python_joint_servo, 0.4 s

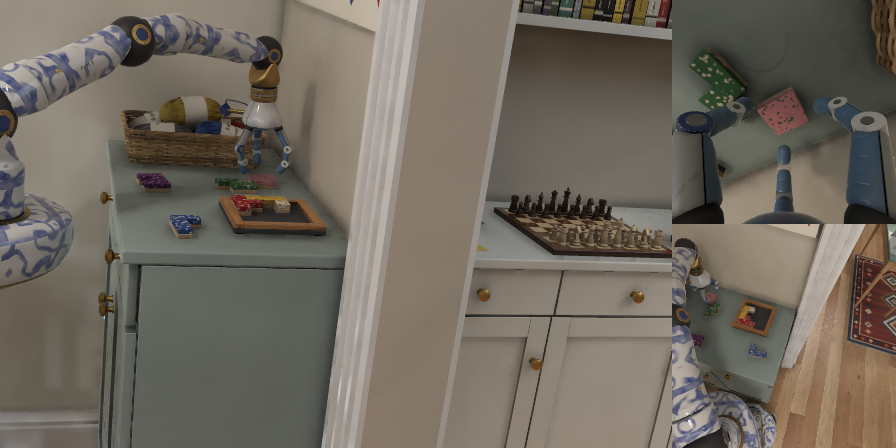R joints -20 63 -29 40 27 77 -7, 703 118 49, 7 1 -100, 99 15 7, 77, tips 0 -47 147, 40 23 147, -40 23 147. Torso joints 580. Base. Camera -399 -1575 541, 59 75 -29, 80 -59 12
arm.servo_j([-0.349, 1.096, -0.515, 0.702, 0.472, 1.348, -0.127])
arm.gripper.move(0.077)
arm.move_thumb(0.000, -0.047, 0.147)
arm.move_index(0.040, 0.023, 0.147)
arm.move_middle(-0.040, 0.023, 0.147)
torso.move(0.580)
base.move(0.000, 0.000, 0.000)

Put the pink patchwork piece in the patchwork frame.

arm.servo_j([-0.337, 1.119, -0.510, 0.692, 0.482, 1.331, -0.109])
